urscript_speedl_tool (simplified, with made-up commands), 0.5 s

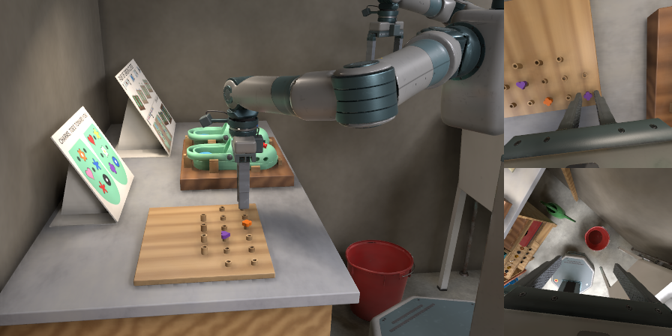R 461 252 1712, 0 100 0, 80 0 60, 128. L -20 464 1057, 0 100 0, -10 0 99, 30. Base. Camera 501, 0 34 94, 100 0 0

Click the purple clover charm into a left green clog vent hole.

right: speedl(in_tool([0.000, 0.000, 0.000, 0.00, 0.00, 0.00]), a=5)
right: rq_move(0)
left: speedl(in_tool([0.001, 0.000, 0.001, 0.00, 0.00, 0.00]), a=5)
left: rq_move(254)
set_base([0.000, 0.000, 0.000])
